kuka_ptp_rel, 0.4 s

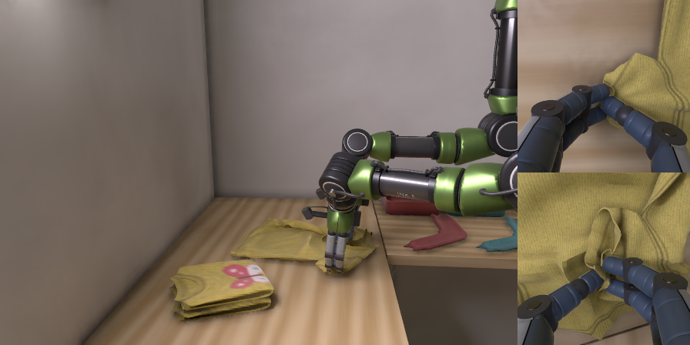R joints -9 -8 99 28 -84 91, 431 -145 29, 12 -20 -97, 7 -98 21, 0, tips 0 -8 143, 12 7 145, -12 7 145. L joints -22 -4 93 37 -71 103, 431 20 24, 10 0 -99, 0 -100 0, 0, tips 0 6 145, 12 -3 147, -12 -3 146. Torso joints 706. Base. Camera 283 991 467, 31 -92 -23, -95 -31 -3

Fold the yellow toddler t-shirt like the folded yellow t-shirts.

R: PTP_REL {A1 1.07, A2 0.55, A3 -0.85, A4 2.72, A5 -0.41, A6 -0.92}
R: GRIP(25.2)
R: SET_thumb({thumb_x 0.0, thumb_y -2.6, thumb_z 0.3})
R: SET_index({index_x 0.0, index_y 2.2, index_z 0.2})
R: SET_middle({middle_x 0.0, middle_y 2.3, middle_z 0.2})
